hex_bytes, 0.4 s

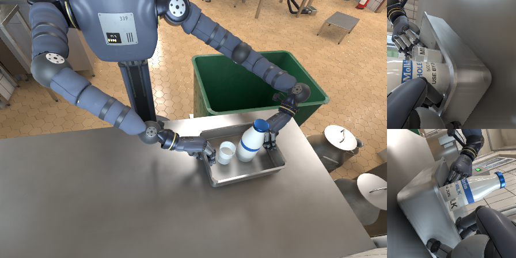R 78 604 307, 48 78 -40, 87 -37 33, 2, tips 45 41 120, 21 56 122, 4 59 121, -14 61 120, -28 75 109. L 335 617 388, 15 81 -56, 97 0 25, 0, tips 15 -39 124, 17 -51 124, 4 -52 125, -12 -51 121, -28 -51 109. Camera 651, 5 80 59, 100 -6 0

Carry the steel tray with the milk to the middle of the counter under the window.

7C8804785800800800FFF8008008008008008008008008008008008008008008007B67CB78C800800800FFF800800800800800800800800800800800800800800800
